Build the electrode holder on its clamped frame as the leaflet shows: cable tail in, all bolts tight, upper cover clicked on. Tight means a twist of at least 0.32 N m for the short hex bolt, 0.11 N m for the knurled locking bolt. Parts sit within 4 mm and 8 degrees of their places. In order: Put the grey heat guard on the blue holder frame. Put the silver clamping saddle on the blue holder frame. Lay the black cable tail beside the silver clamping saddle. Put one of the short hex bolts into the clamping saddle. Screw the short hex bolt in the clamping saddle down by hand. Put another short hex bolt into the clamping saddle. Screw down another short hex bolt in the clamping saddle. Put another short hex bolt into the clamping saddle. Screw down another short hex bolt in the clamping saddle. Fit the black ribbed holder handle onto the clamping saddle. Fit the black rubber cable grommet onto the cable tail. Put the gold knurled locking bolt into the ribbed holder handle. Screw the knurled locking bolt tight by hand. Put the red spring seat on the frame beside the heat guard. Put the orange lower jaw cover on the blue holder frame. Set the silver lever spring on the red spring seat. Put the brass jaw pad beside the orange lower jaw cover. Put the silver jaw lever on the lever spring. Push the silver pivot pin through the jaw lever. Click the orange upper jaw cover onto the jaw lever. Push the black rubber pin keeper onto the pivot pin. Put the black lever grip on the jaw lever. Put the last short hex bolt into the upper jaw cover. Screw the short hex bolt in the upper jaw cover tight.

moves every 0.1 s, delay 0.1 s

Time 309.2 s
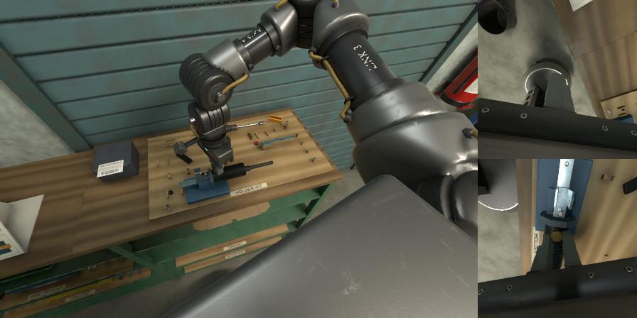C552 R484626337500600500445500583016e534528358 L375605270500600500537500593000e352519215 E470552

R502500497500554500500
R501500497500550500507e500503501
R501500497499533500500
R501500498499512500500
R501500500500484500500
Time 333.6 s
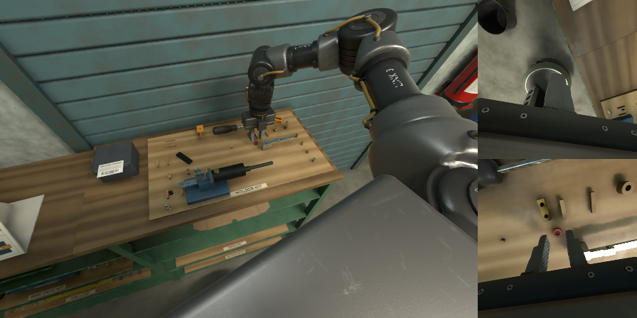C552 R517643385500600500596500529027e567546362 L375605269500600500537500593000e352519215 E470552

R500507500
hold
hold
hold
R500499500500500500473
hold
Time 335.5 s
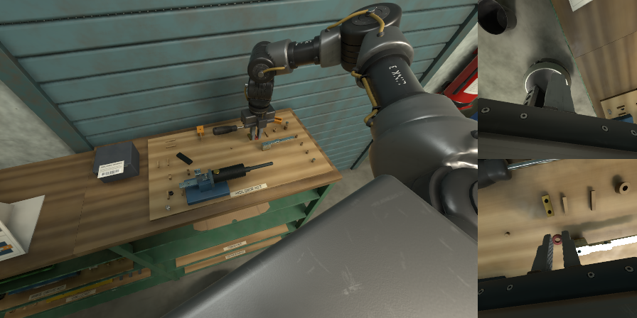C552 R516638384500600500594500534015e567543362 L375606270500600500537500593000e352520216 E470552

R472483465500470500500
R466481458499464500500
R464480457499462500500e471481498
R465481457499462499500e467480497
R464481456500462500500e464479495
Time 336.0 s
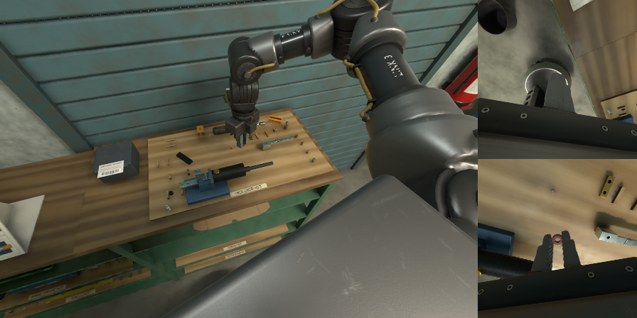C552 R500627364500600500557500582015e555533361 L375605269500600500537500593000e352519215 E470552

R464480456500462500500
R465481457499462500500
R465481457499462500500
R466482457499463500500
R470485463500468500500
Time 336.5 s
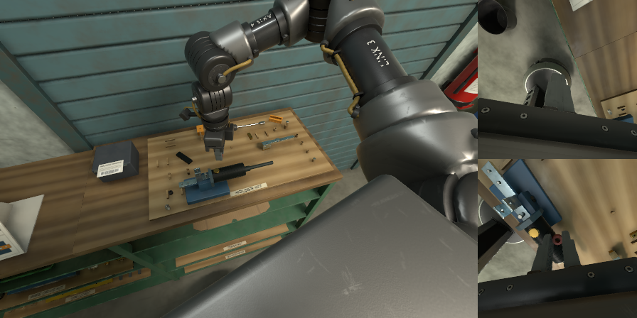C552 R482618342500600500495500600015e536524357 L375605270500600500537500593000e352519215 E470552

R476491471500475500500
R486500483500485500500
R495507493e491502498
R500514499499499501500e497507501
R500517500
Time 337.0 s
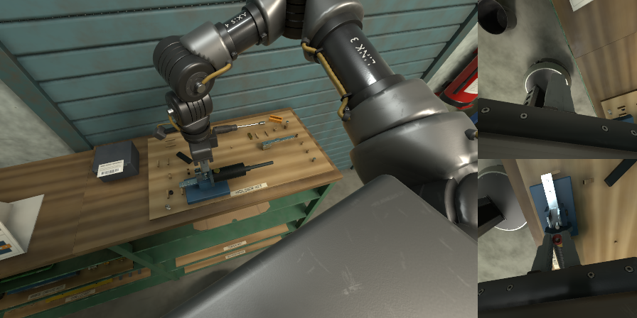C552 R475618334500600500471500596015e527523354 L375605270500600500537500593000e352519215 E470552

R501513501
hold
R500500500
hold
hold
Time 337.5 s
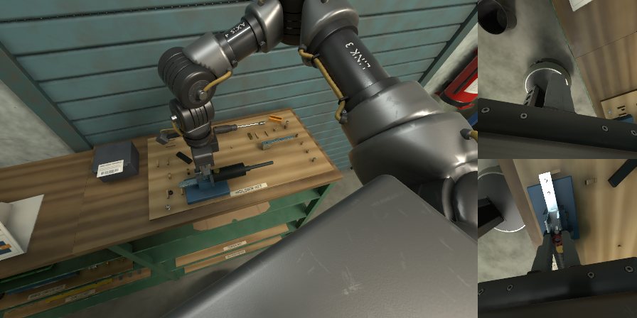C552 R475622334500600500471500596015e526526355 L375605270500600500537500593000e352519215 E470552

R498505499
R496510498
R497509498501500499500
hold
hold
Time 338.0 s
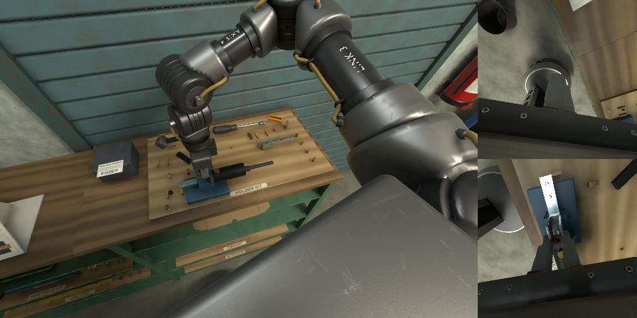C552 R474624333501600500471500596015e524528355 L375605269500600500537500593000e352519215 E470552

hold
hold
R500501501
R499502501499500501500
R500503500
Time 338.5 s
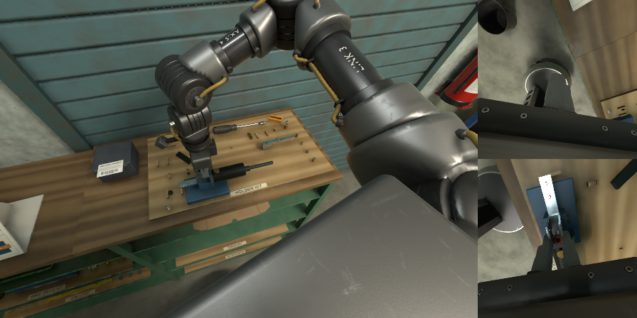C552 R474624333501600500471500596015e524528355 L375605270500600500537500593000e352519215 E470552

R500505500
R501506500
R500506500
R500506500
R500506500
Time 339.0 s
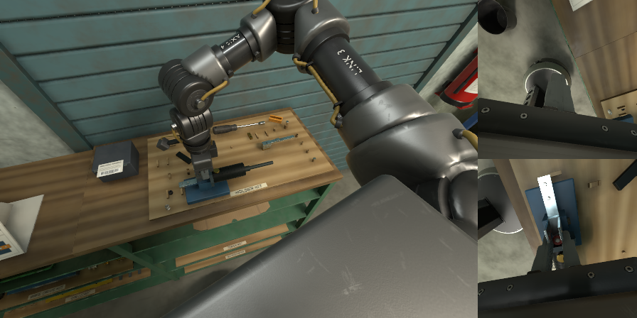C552 R474627333500600500471500596015e524530356 L375605270500600500537500593000e352519215 E470552

R501506500
R500505500
hold
R500501500
R500500500
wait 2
